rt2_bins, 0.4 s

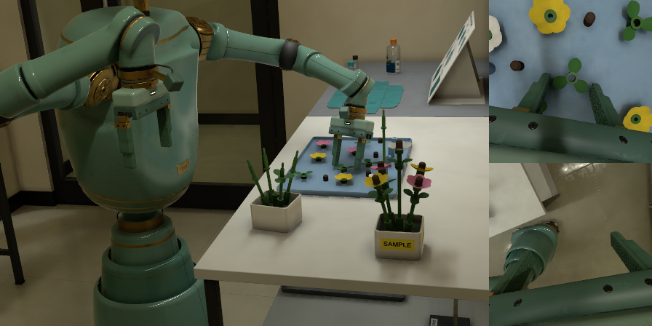R 361 -441 1083, 0 0 -100, 0 -100 0, 110. L 504 264 823, -7 -34 -94, -97 24 -1, 58. Base. Camera 1047 -1427 1457, -42 84 -33, 90 42 -8

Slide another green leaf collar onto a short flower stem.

0 128 128 128 128 128 128 0 127 128 128 128 128 128 214 128 128 128
